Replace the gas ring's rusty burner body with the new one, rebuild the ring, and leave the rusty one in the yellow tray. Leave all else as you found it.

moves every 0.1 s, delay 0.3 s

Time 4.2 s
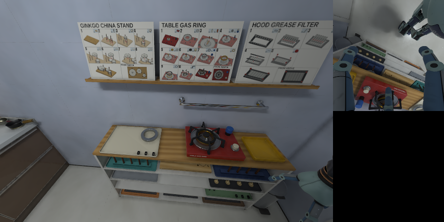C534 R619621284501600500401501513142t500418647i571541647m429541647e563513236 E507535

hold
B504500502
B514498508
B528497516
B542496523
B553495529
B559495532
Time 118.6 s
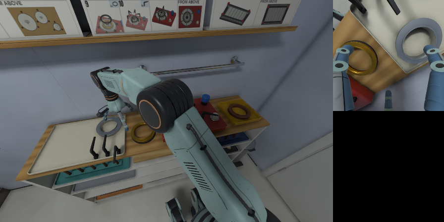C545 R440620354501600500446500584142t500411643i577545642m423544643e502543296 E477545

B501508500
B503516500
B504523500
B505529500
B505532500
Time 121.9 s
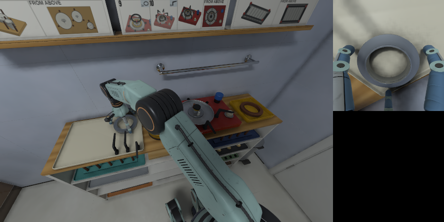C545 R439638362501600501445500584142t500415645i575544644m425543644e498554302 E477545

Rt500502500i496498501
Rt500503500i495497500m505497500
Rt500504500i495498500m505497500
Rt500502500i499500500m505497500
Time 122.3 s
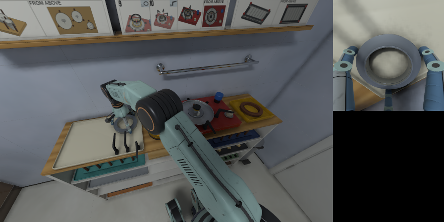C545 R439638362501600501445500584142t500419647i569539647m431540646e498554302 E477545

Rt500504501i494497502m506497502
Rt500511504i484491505m514492505
Rt500518505i475485505m524486505
Rt500519504i474485504m525485504
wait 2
R500496500
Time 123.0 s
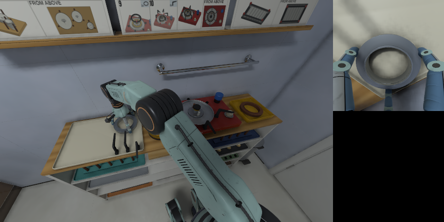C545 R439638362501600501445500584137t500422647i566538647m435538647e498554302 E477545

R500490500
R500480500
R502471500
R511461499
R522458498
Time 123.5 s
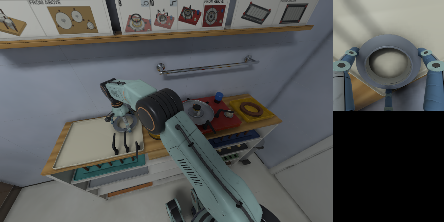C545 R439636362501600501445500584137t500422647i566538647m435538647e498554302 E477545

R536464497
R546475497
R552483497
R554486497
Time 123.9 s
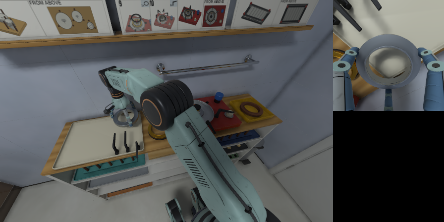C545 R446620361500600501445499584137t500422647i566538647m435538647e503546299 E477545

R554488497
R554488498
R553488501
R553487504
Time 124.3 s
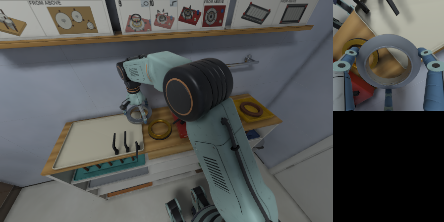C545 R468613360500600501445499583137t500422647i566538647m435538647e517530293 E477545

R553488508499501499500
R554489511
R553492513i476484504
R553495514
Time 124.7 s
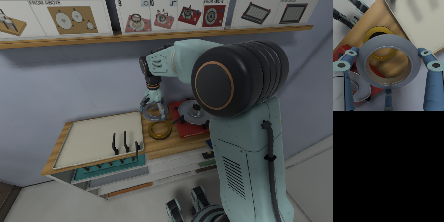C545 R491608360500600501445499584137t500422647i566538647m435538647e529522287 E477545

R553498513500500500500
R553499513
R553499513
R553500513
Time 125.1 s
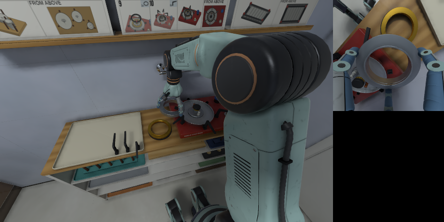C545 R515605366500600500446500584137t500422647i566538647m435538647e537519286 E477545

R553503515
R548509516
R535519513
R520527508
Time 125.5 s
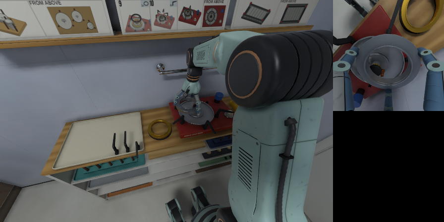C545 R538606371500600500445500584137t500422647i566537647m435538647e543519287 E477545

R508529504
R502525501
R500514500
hold
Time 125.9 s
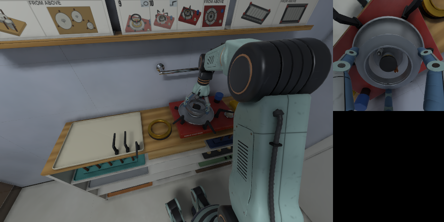C545 R551615376500600500445500584137t500422647i566537647m435538647e547522294 E477545

hold
hold
R499500500
R499502500
R499504500
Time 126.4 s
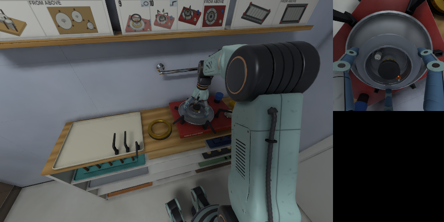C545 R552620376501600500445500584137t500422647i566537647m435538647e548524296 E477545

R499504500
R500504500
R500504500
R500504500
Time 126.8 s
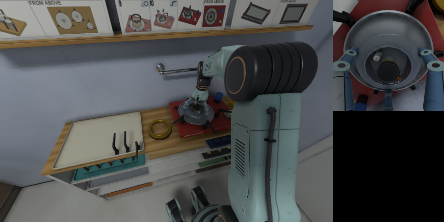C545 R551622376501600500445500584137t500422647i566537647m435538647e547524296 E477545

R500503500
R500503500
R500504500
R500504500
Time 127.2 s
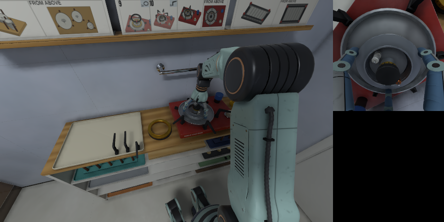C545 R551624376501600500445500584137t500422647i566537647m435538647e547525297 E477545

R500504500
R500503500
R500504500
R500499500i475485504m523484504
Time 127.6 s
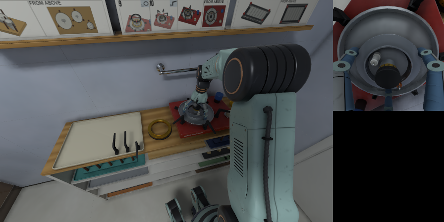C545 R551626376501600500445500584137t500422647i566537647m435538647e547525298 E477545

hold
hold
hold
hold
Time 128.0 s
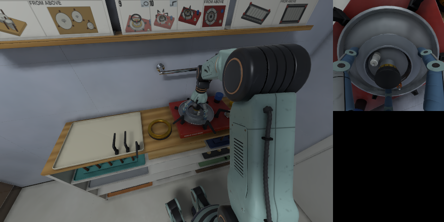C545 R551626376501600500445500584137t500422647i566537647m435537647e547525298 E477545

hold
R501501500t500511503i485491503m514491503
Rt500502501i498499501m502499501
Rt500498500i501501500m498501500
R500500500t500497500i503502500m497502500
Rt500493497i506504498m493504498
Rt500490495i510506496m491505496
Rt500493496i507504496
Rt500498499
hold
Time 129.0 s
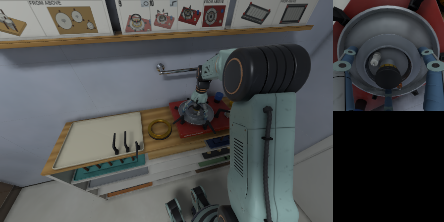C545 R551626376501600500445500584142t500417646i570540646m430540646e547525298 E477545

hold
hold
hold
R500496500
R500484500
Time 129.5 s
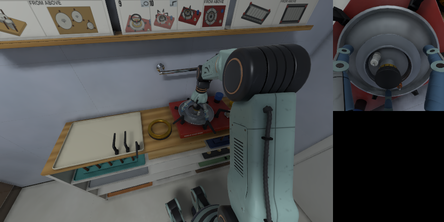C545 R551626376501600500445500584142t500411643i577544642m423544643e547526298 E477545

R500474500
R499468499
R492469496500499500500m500501500
R476476488500498500500
R461483483500496500500
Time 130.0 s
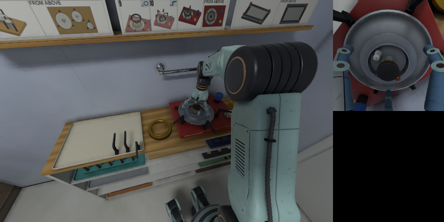C545 R551620376501600500445500584142t500411643i577544642m423544643e547524296 E477545

R453491480499496500500
R452497480499496500500
R452499480500496500500
R452499480500495500500
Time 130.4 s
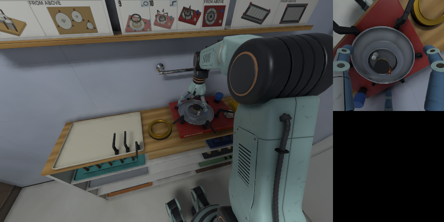C545 R542609372501600501443500582142t500411643i577544642m423545643e545520289 E477545

R451500479499495500500
R451501479499496501500
R451501479500496501500
R456505481500496501500
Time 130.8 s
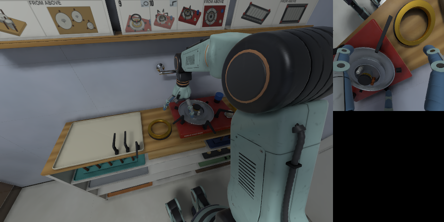C545 R521608364502600501438500578142t500411643i577544642m423545643e540517283 E477545

R464513485499497501500
R475522490499498501500
R488529495
R498531498
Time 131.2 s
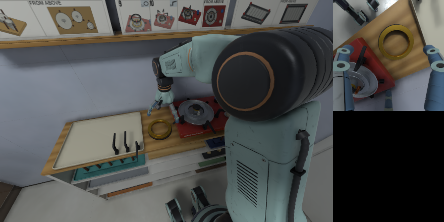C545 R500609355502600501433500574142t500411643i577544642m423545643e535517281 E477545

R501529500
R500522500
R500511500
hold
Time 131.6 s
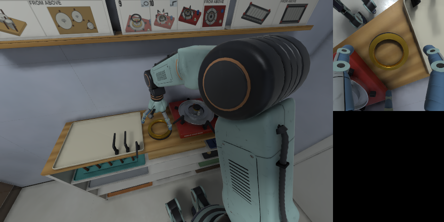C545 R493620352501600500432501573142t500411643i577544642m423545643e531519284 E477545

hold
hold
R500508500
R499517500
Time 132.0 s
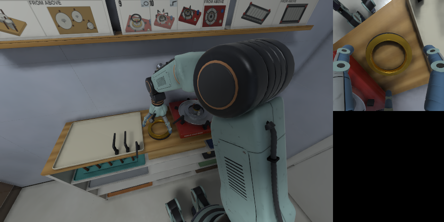C545 R493626352501600500432500573142t500411643i577544642m423545643e530521286 E477545

R499521500500500499500
R500520500
R500518500
R500514500t500506503i497499502m505497503
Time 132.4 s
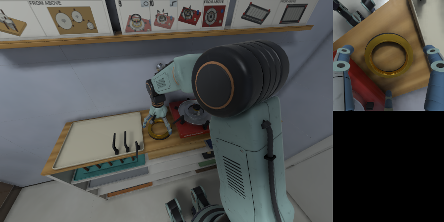C545 R493630352501600500432501573142t500411643i577544642m423545643e529522288 E477545

R500509500
R500504500i497499502m504497503
Rt500502501i497498502m504497502
Ri497498502m504497501
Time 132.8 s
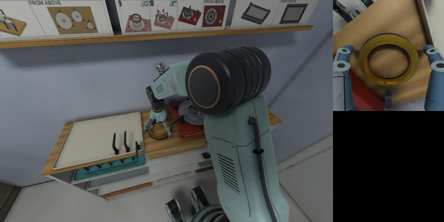C545 R493638352501600500432501573142t500413644i576544643m424544643e527525291 E477545

Rt500502501i497498502m504498501
Rt500504500i497498501m504498500
Rt500504500i494496501m504498500
Rt500504500m504498500
